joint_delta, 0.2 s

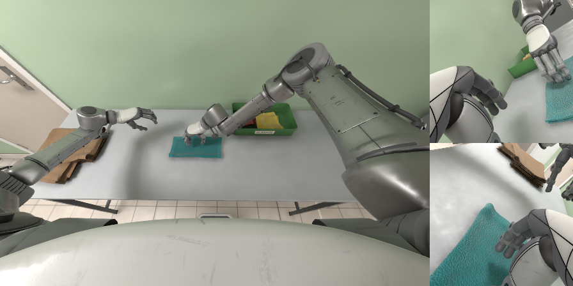R joints 87 21 -126 90 33 1 53, 542 105 844, 0 1 -100, 1 100 1, 49, tips 13 18 134, 25 84 135, 7 84 135, -11 85 131. L joints 20 61 -36 76 -43 49 87, 602 339 921, 21 -39 -90, -42 79 -44, 51, tips 13 -17 134, 24 -84 135, 6 -84 135, -12 -84 132. Torso joints 811. Base. Head 0 57. Camera 126 3 1495, 54 0 -84, 0 -100 0

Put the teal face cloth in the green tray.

R488491497483500504495501t500500500 L500500500500500500500501t500500500m500500500r500500500 B500500500 E500500
